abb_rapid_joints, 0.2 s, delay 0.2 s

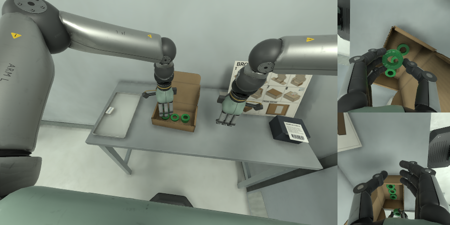R joints 119 39 -118 118 -70 7 -7, 504 -195 156, 14 -2 -99, -98 12 -14, 27, tips 0 -23 145, 23 22 146, 0 21 146, -23 21 147. L joints 111 16 -118 93 -67 19 2, 547 78 118, -1 1 -100, 96 28 0, 43, tips 0 29 144, 23 -25 146, 0 -33 147, -23 -22 145. Torso joints 698. Base. Camera 131 8 619, 62 7 -78, 12 -99 0
T_ROB_R: MoveAbsJ [119.3,38.9,-118.4,118.0,-70.3,7.2,-6.6], vmax, fine, tool0;
T_ROB_R: g_MoveTo 26.7;
T_ROB_R: Set_thumb [0.0,-23.0,144.6];
T_ROB_R: Set_index [23.0,21.5,146.4];
T_ROB_R: Set_middle [0.0,21.4,146.1];
T_ROB_R: Set_ring [-23.0,21.4,146.7];
T_ROB_L: MoveAbsJ [111.0,15.7,-118.4,93.2,-67.2,18.9,2.2], vmax, fine, tool0;
T_ROB_L: g_MoveTo 43.4;
T_ROB_L: Set_thumb [0.0,28.5,144.5];
T_ROB_L: Set_index [23.0,-24.8,145.7];
T_ROB_L: Set_middle [0.0,-32.6,147.0];
T_ROB_L: Set_ring [-23.0,-22.0,145.4];
Set_torso [698.0];
Set_base [0.0,0.0,0.0];

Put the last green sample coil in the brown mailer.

T_ROB_R: MoveAbsJ [119.4,38.8,-118.3,118.1,-70.4,7.2,-6.4], vmax, fine, tool0;
T_ROB_R: g_MoveTo 27.3;
T_ROB_R: Set_thumb [0.0,-23.5,144.7];
T_ROB_R: Set_index [23.0,21.9,146.5];
T_ROB_R: Set_middle [0.0,21.7,146.2];
T_ROB_R: Set_ring [-23.0,21.9,146.4];
T_ROB_L: MoveAbsJ [110.0,4.8,-121.0,80.2,-64.5,23.6,-18.0], vmax, fine, tool0;
T_ROB_L: g_MoveTo 28.9;
T_ROB_L: Set_thumb [0.0,12.1,139.5];
T_ROB_L: Set_index [23.0,-19.1,144.0];
T_ROB_L: Set_middle [0.0,-14.8,143.4];
T_ROB_L: Set_ring [-23.0,-18.2,144.6];
